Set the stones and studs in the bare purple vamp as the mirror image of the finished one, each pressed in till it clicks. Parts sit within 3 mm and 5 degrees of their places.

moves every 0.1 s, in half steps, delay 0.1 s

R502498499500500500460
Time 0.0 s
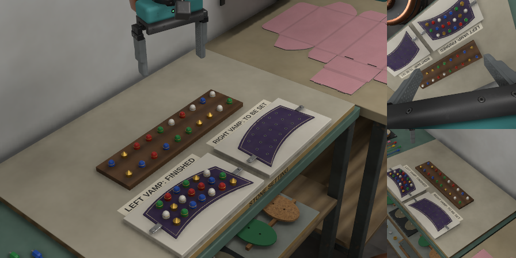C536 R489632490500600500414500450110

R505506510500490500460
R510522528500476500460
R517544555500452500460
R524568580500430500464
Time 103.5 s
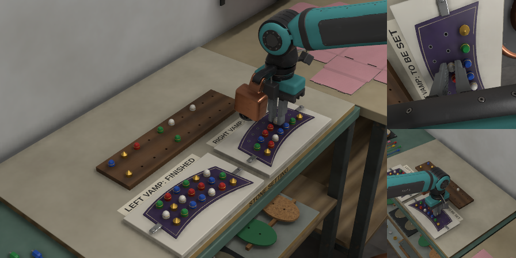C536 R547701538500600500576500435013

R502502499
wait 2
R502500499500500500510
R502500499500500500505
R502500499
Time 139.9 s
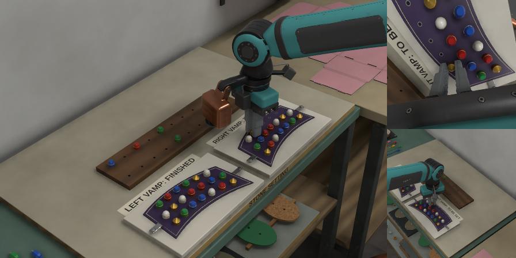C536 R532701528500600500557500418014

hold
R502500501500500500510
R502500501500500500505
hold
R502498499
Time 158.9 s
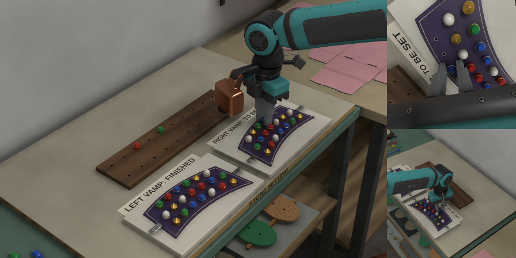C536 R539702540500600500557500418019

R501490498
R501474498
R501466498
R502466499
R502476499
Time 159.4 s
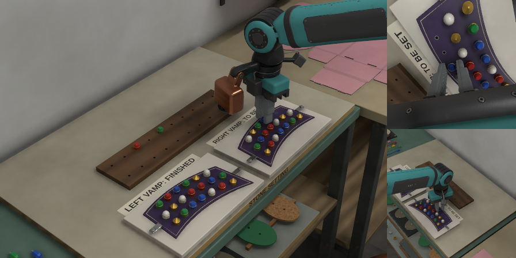C536 R539699540500600500557500418019

hold
hold
hold
R501498498500500500482
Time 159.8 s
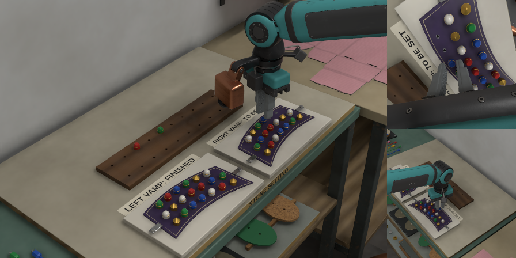C536 R539697540500600500557500418019

hold
hold
R502498501
R502502501
R502512501
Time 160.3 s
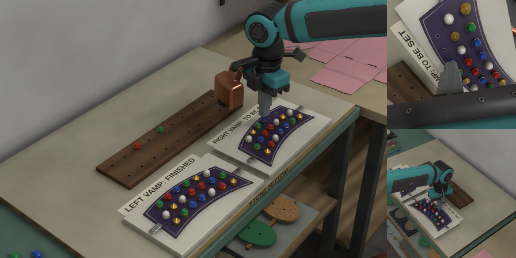C536 R539697540500600500557500418000

R502524499
R502532499
R502530499
hold
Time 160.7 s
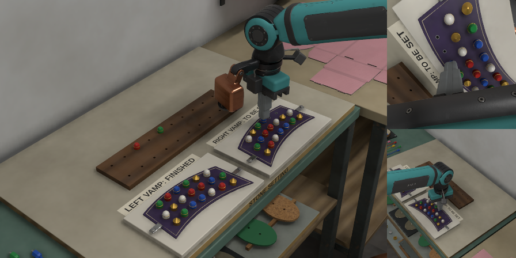C536 R539699540500600500557500418000

R501528498
hold
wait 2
R501504498
R499484498500500500526
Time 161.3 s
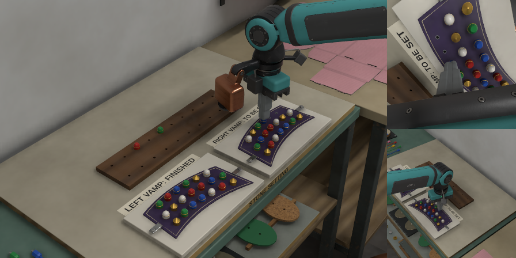C536 R539699540500600500557500418000

R481474492
R457470485500500500500
R422472474
R392484470
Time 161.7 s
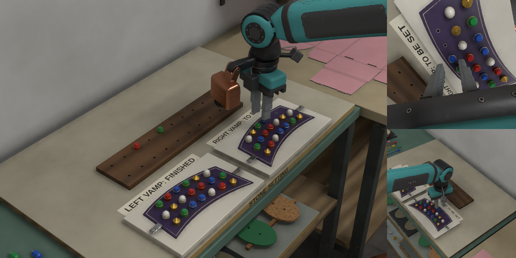C536 R535695539500600500557500418026

R371492465
R363496463
R360498460
R360498460
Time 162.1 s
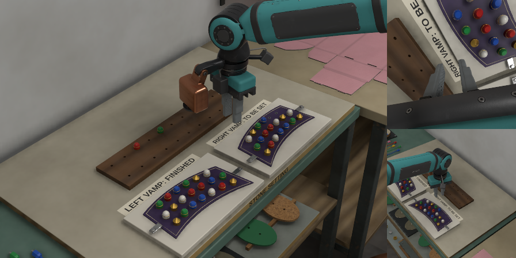C536 R517695534501600500557500418026

R358498459
R360498460
R360498460
R360498460
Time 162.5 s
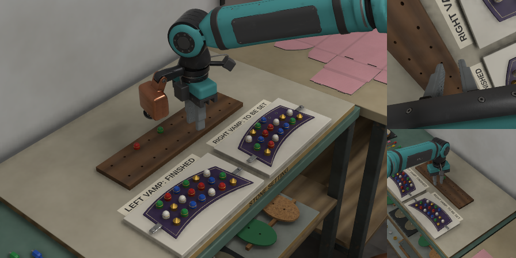C536 R496695528501600500557500418026

R360500460
R362504460
R379512466
R404518473
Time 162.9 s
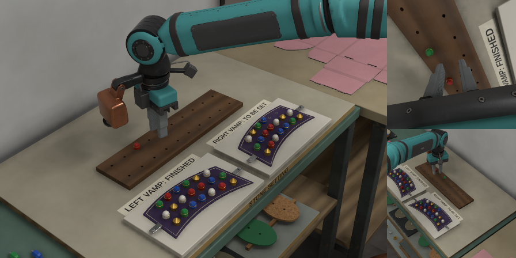C536 R474695522501600500557500418026

R441516482
hold
hold
R499498498
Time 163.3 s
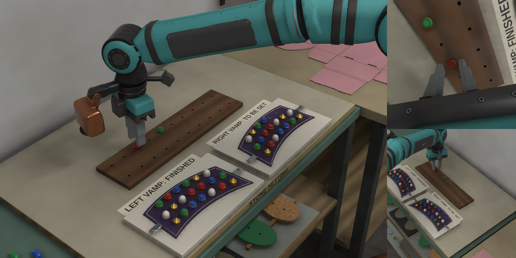C536 R464698519500600500557500418026

hold
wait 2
R502510499
R502522499
R502526499
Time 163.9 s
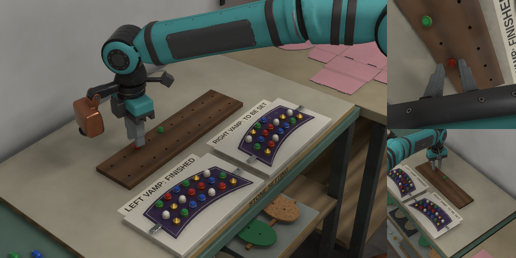C536 R464699519500600500557500418026

R502520501
hold
hold
R502500499
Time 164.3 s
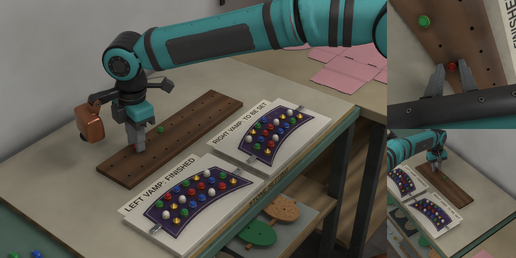C536 R464702519500600500557500418026

R502498499500500500474
hold
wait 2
R502488499
R502468499
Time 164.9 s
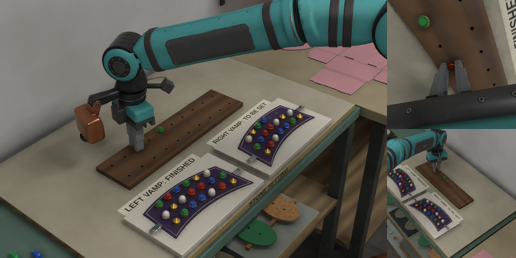C536 R464702519500600500557500418014

R516452503
R536442511
R569448521
R603464533
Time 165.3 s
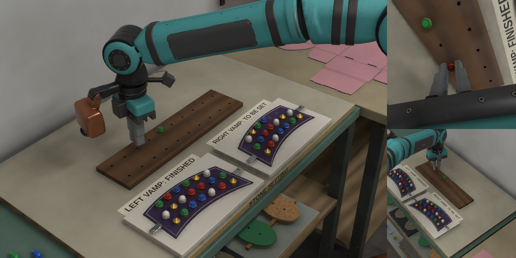C536 R465697519500600500557500418014

R630480539
R645492546
R651496545
R653498548
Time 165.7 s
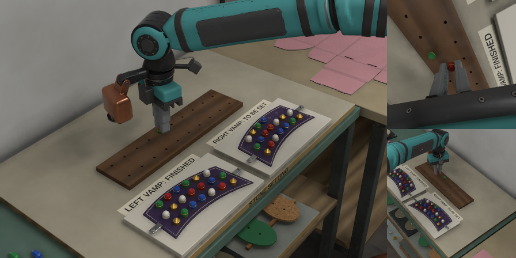C536 R485693526500600499557500418014

R653498548
R653498548
R653498546
R653498546
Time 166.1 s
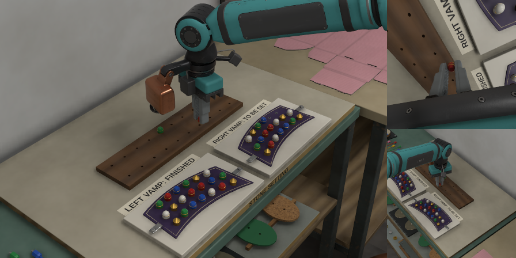C536 R504693533500600499557500418014

R653498546
R653500546
R642502543
R621508536
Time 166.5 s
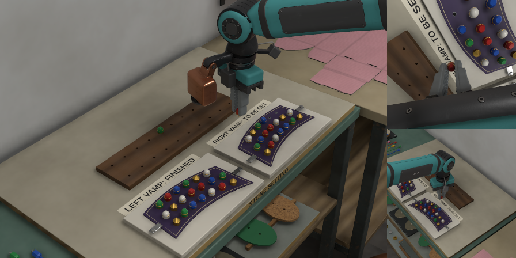C536 R527693540500600499557500418014

R588508526
R552506516
hold
hold
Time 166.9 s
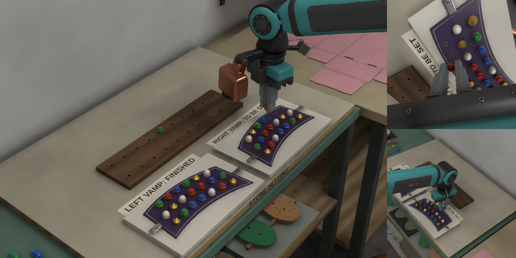C536 R543695545500600499557500418014

hold
hold
R502512501
R500524500
R501532498
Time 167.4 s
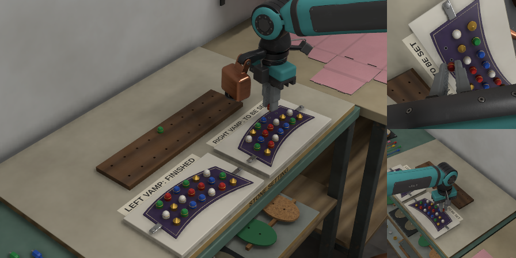C536 R544695545500600500557500418014

R501530498
R502524499
R502516499
R502510501
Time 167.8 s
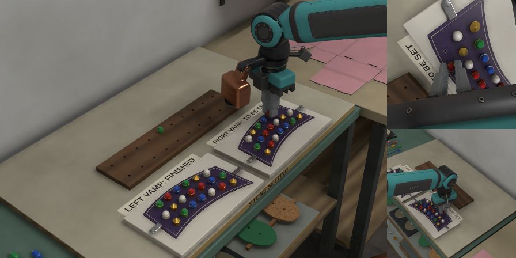C536 R544700545500600500557499418014

hold
hold
hold
R502502501500500500510
R502502501500500500505
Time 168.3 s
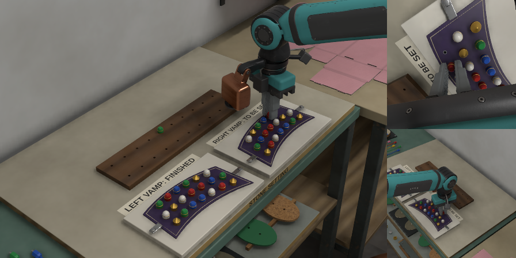C536 R544701545500600500557500418014

hold
R501498498
R501488496
R501474498
R502466499
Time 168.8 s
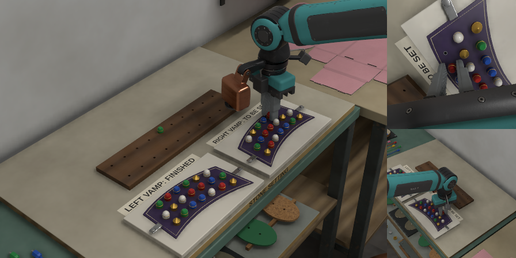C536 R544702545500600500557499418019

R502466501
hold
R501486498
hold
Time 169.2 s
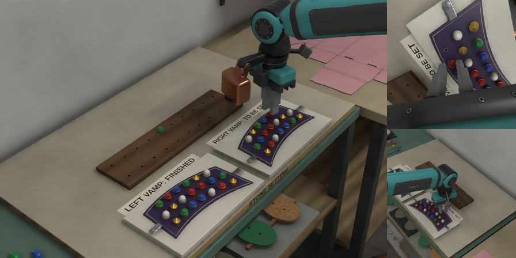C536 R544697545500600500557499418019

R501496498
R502498499502500501482
hold
hold
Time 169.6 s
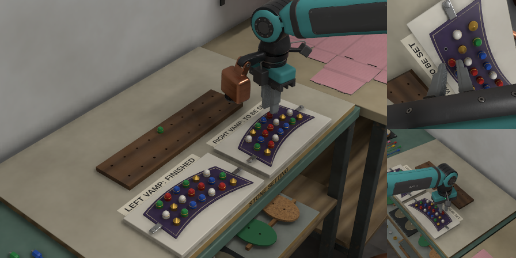C536 R543697545500600500557500418010

hold
R501502498
R501512498
R501522498
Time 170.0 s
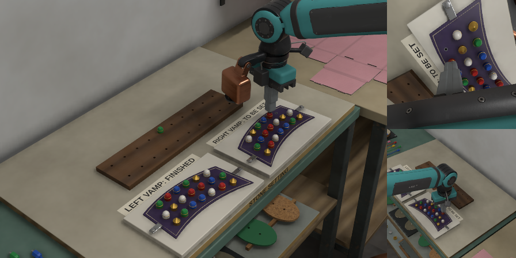C536 R544697545500600500557500418000

R502532501
R502530501
R502528501
hold
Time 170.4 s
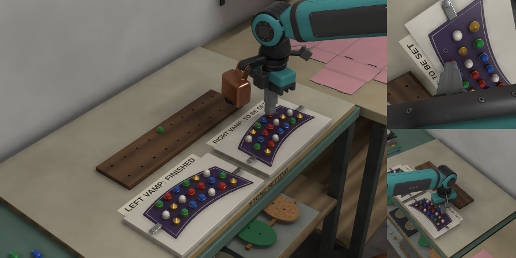C536 R544699545500600500557501418000

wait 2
R502504499
R498484499498500499526
R480474496
R457468491500500500500
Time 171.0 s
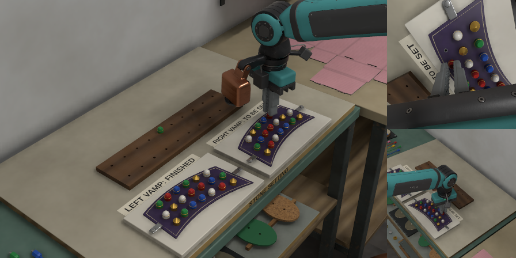C536 R543698546500600500557500418026

R419472484
R389484481
R366494479
R359496476
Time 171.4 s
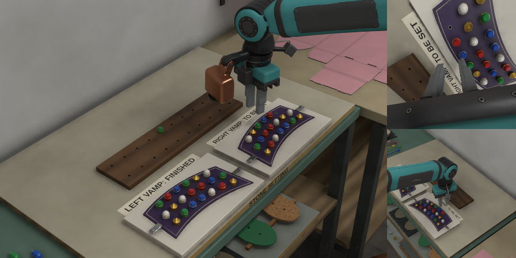C536 R532695544500600500557500418026

R355498475
R355498475
R355498475
R355498475
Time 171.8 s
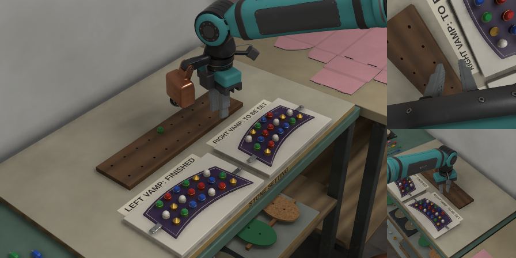C536 R510695540501600500557500418026

R355500475
R359504476
R377512480
R401518483
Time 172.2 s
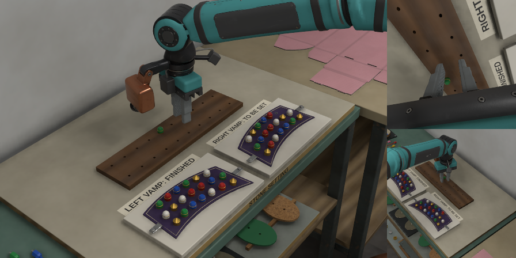C536 R488695536501600500557500418026

R437516487
hold
hold
hold
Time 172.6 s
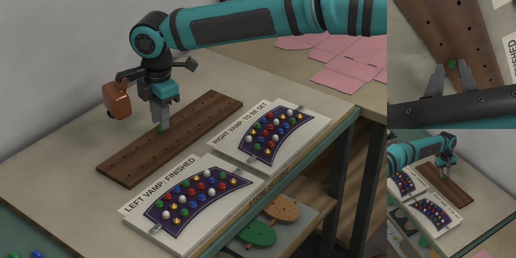C536 R477698534500600500557500418026

hold
R502512501
R502524501
R502528501
R502520499
